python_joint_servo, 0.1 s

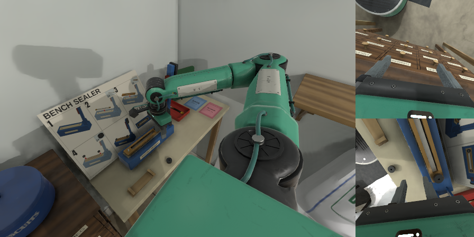R joints 76 84 -86 124 -98 82 -29, 429 -421 112, 0 -1 -100, 94 -34 0, 38. L joints 7 85 -10 130 84 -91 41, 396 420 148, 0 0 -100, 0 100 0, 110. Torso joints 632. Base. Head -56 43. Camera 109 -69 629, 40 -61 -68, -83 -56 1
right.servo_j([1.318, 1.462, -1.510, 2.172, -1.711, 1.432, -0.503])
right.gripper.move(0.038)
left.servo_j([0.125, 1.484, -0.181, 2.275, 1.466, -1.580, 0.716])
left.gripper.move(0.110)
torso.move(0.632)
base.move(0.000, 0.000, 0.000)
head.move(-0.979, 0.744)

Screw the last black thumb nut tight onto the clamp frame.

right.servo_j([1.297, 1.493, -1.505, 2.260, -1.722, 1.427, -0.786])
right.gripper.move(0.040)
head.move(-0.977, 0.745)
